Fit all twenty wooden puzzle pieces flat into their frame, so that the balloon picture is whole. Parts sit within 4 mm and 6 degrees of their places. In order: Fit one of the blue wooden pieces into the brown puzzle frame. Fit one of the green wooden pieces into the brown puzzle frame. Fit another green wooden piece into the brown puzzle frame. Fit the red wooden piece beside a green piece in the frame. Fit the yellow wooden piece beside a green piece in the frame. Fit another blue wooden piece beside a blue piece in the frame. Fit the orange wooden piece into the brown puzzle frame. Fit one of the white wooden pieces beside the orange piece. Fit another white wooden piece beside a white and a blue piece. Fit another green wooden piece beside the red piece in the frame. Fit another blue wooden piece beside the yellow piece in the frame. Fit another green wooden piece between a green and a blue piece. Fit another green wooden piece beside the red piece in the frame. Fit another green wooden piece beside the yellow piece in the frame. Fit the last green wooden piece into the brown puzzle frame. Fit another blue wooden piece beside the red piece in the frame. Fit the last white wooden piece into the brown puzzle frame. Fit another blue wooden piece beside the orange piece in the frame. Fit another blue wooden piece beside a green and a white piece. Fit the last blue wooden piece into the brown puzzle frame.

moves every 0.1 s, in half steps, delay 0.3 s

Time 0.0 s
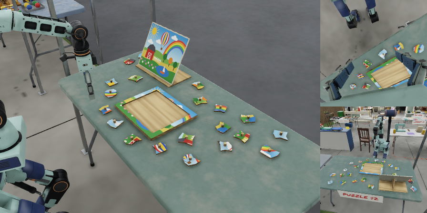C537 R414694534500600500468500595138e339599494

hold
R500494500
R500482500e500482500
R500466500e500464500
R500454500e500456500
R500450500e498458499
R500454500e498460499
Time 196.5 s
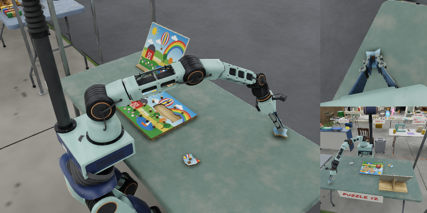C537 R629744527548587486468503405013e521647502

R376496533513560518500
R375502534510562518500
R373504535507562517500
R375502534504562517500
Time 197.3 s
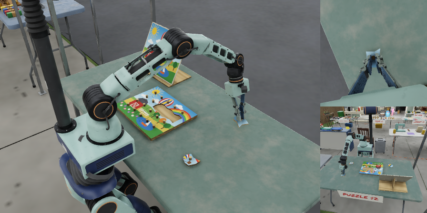C537 R581739540513596477407503463013e508627514

R375500534489562512500
R375502534486562512500
R376500533482560510500
R376500533480558509500
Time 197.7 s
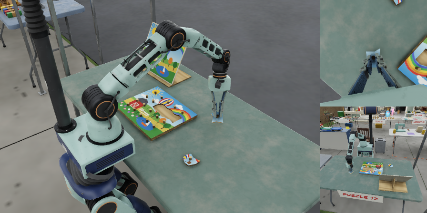C537 R554739548493596472400496509013e502623521

R379500533479556508500
R393500528480550507500
R408502522482542505500
R438508516486532505500
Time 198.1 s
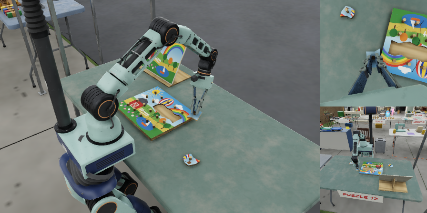C537 R528739555474591467414494551013e496623528

R461516510490522502500
R483528504494510502500
R494534502
R500528500
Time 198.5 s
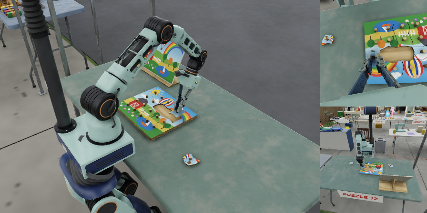C537 R511740560462586465432499573013e493625533

R501516502
hold
R500502500
hold
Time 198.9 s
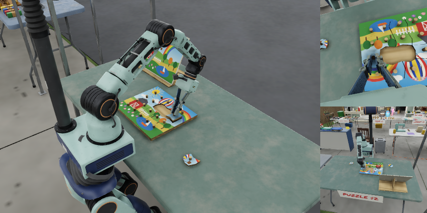C537 R510746560460585465434500575013e494629535

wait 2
R500502500
R497506500
R497508500500502500500
R497508500
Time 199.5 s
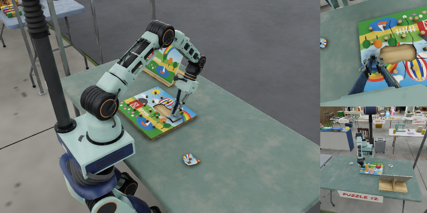C537 R510747560461585465434500575013e494629535

R500508500
R500508500
R502508499
R502506499
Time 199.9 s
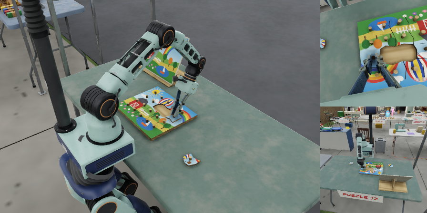C537 R509748560460585465434500575013e494630535

R502506499
hold
R500500500
hold
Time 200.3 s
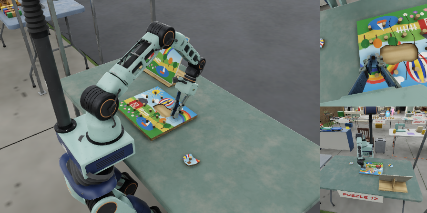C537 R509750560460585465434500575013e495631535

hold
R502500499
hold
hold
R502500499500500500522
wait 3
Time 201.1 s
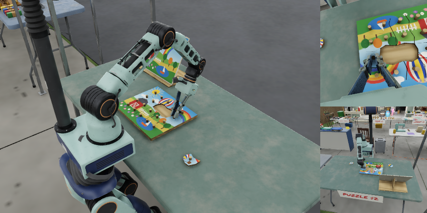C537 R509750560460585465434500575013e495631535

R498498501
R500484500
R498468501502498499500
R485452510508486501500
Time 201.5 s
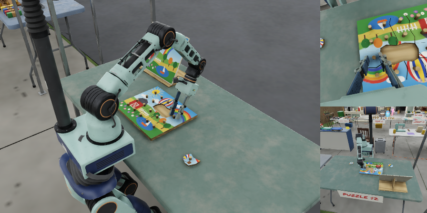C537 R509750560460585465434500575035e495631535

R464448522516472506500
R437460542525458507500
R414478558530448508500
R398492567533440509500
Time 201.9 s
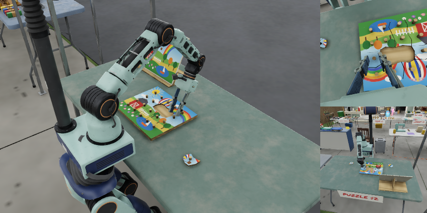C537 R507742562462586466429496570035e491623533

R396498568532438507500
R396500568531438505500
R394500572531436505500
R396500570528436502500
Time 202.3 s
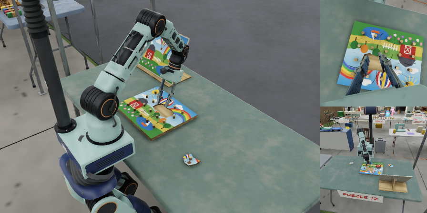C537 R488738574470591473408480534035e482615533

R396500570527436501500
R394498569524436500500
R394500569524434500500
R396500570523434498500
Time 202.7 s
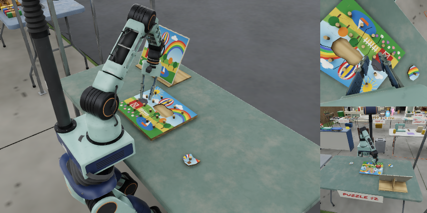C537 R466738590479596481405476482035e473613538

R397500569521434495500
R396500568518434495500
R399500565517436493500
R414500558514444492500
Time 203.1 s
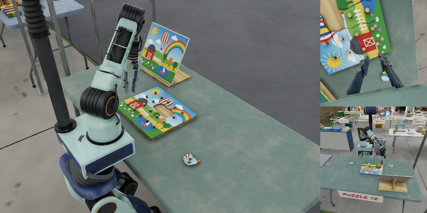C537 R443738606488599489426484435035e462616545

R423500551513452494500
R446500538509466496500
R466500524507478495500
R484500511503488498500
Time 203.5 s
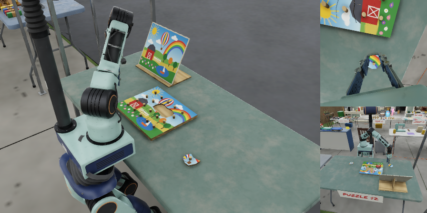C537 R423738619497600496462496407035e450622553

hold
hold
R500498500
hold
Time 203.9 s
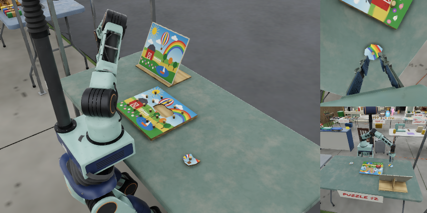C537 R416738624500600499477499403035e446624554

R500500500
hold
hold
R500518500
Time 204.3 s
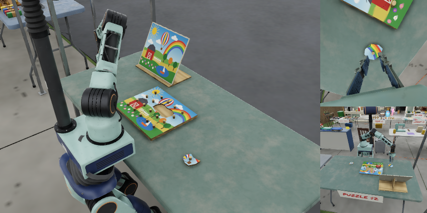C537 R416738624500600500477500403035e447624554

R500538500
R501554502
R501558502
R500550500
R498536501
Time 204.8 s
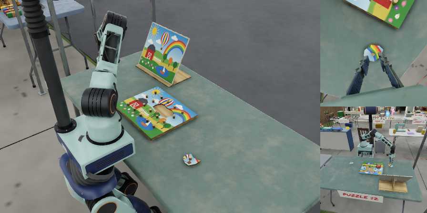C537 R416745624500600500476500403035e446628556

R500518500
R500506500
hold
R500500500500500500465
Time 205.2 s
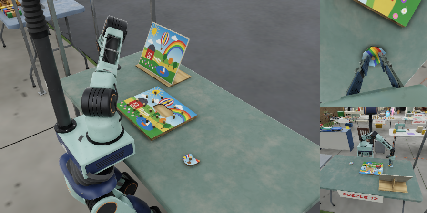C537 R416753624500600499476499403035e446633559

hold
hold
hold
hold
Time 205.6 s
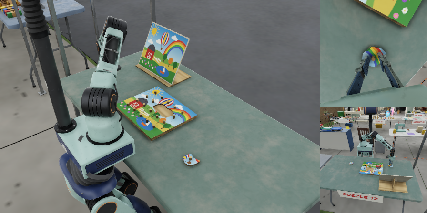C537 R416753624500600500476500403023e446633559

hold
hold
hold
R500484500500502500500
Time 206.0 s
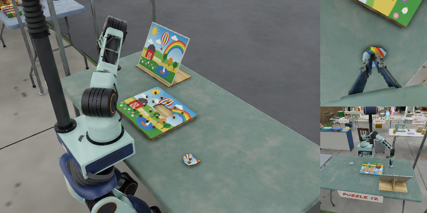C537 R416753624500600500476500403012e446633558

R503468498500508500500
R515454490500526500500
R530452479500548500500
R552456466500568500500
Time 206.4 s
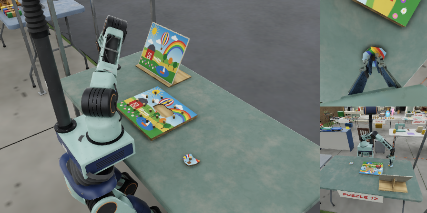C537 R416750624500600500474500403012e446630557

R574466453500582500500
R588482444498588501500
R589494443498588501500
R589500443497590500500
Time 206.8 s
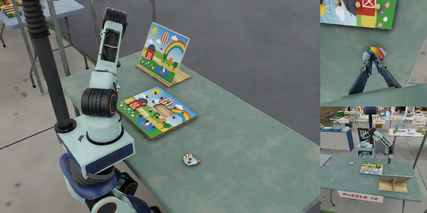C537 R427741617500600501432501427012e449617549

R589500443497590500500
R589500443500588500500
R592500443500588500500
R594500442497590500500
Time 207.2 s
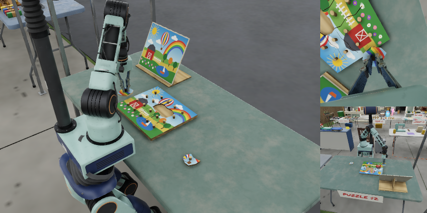C537 R447740604500600500401500486012e453608541

R589502443497588500500
R589502443500588500500
R591500442500590500500
R591500442499590498500
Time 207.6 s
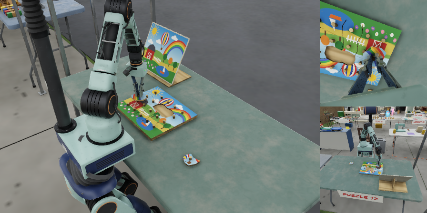C537 R466740591500600500414500550012e456603535

R589500445499586498500
R583500447500580500500
R571502455500570500500
R550508467499552498500
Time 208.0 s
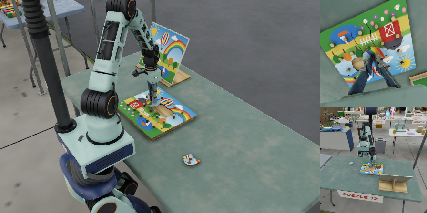C537 R486740578500600500464500593012e460600530

R531516478499536498500
R515526490499520498500
R506532498500506500500
R501528502
